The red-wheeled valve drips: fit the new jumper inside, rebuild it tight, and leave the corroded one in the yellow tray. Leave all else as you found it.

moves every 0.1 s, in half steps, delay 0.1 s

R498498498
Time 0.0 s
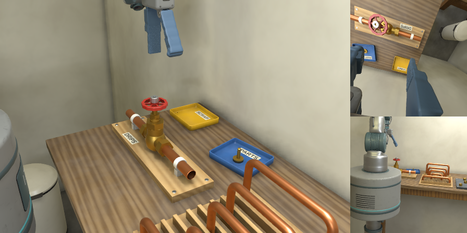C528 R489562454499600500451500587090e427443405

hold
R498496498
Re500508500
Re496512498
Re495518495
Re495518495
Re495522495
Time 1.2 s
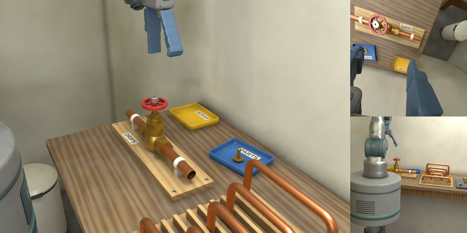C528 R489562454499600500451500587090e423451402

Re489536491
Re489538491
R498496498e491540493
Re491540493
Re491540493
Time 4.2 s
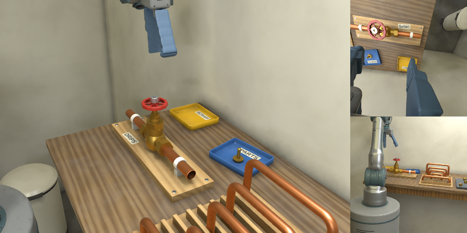C528 R489561452505600502471499596084e412491393

R511488457537602474500
R511490459545604477500
R511492457548604485500
R511494455549602496500
R512496451546604505500
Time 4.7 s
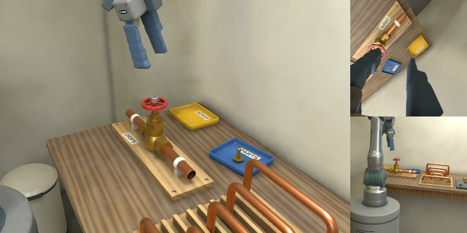C528 R493559442532593519553465578062e394487379

R510498449541604515500
R506502446530604522500
R505506442519604528500
R505510436502604530500
R506512434491598529500
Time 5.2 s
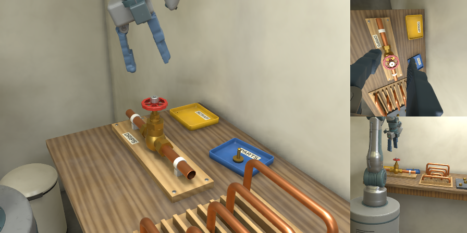C528 R495560428533593513594467496062e389487376

R505518442483568522500
R501520454486538513500
R500516470491516507500
R498508484494508503500
hold
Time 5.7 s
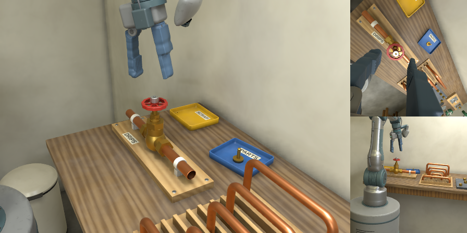C528 R496564417520598491588478458062e398488381

hold
hold
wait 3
R496496498
hold
hold
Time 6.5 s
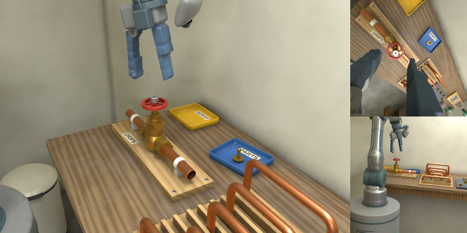C528 R496565417520597490588478457062e399488381

hold
R491520505500500500466
R485542508
R480556512
R483552510502498498500
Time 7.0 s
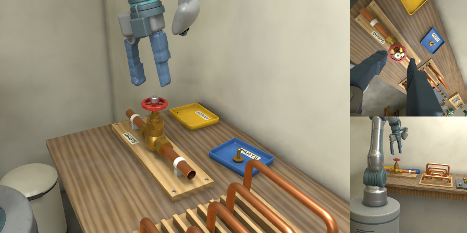C528 R495570418520597490588478457038e399488381

R489544507
R494532501
R498524500
R498518500
hold
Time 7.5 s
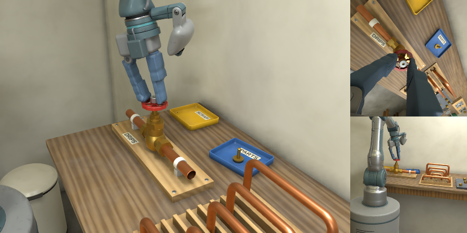C528 R493580419521597491588477458028e399488382

R500506498
hold
hold
R498504500
R498504502498500500473
R498502504
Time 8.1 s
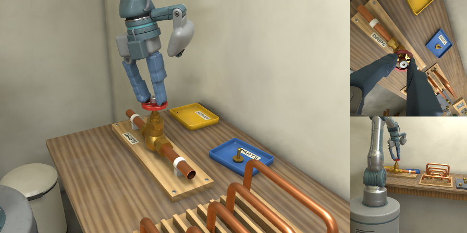C528 R493580419520598491588478458027e400488382

hold
hold
hold
hold
hold
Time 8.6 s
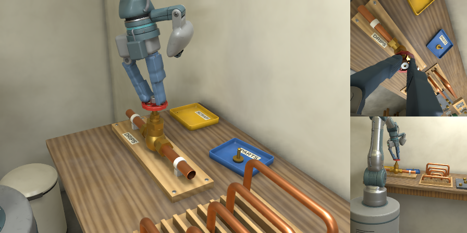C528 R492580420520598490588478458017e400488382

R502498500502490498500
R502498502502476498500
R502498504504454498500
R501498506502436498500
R499498506502414498500
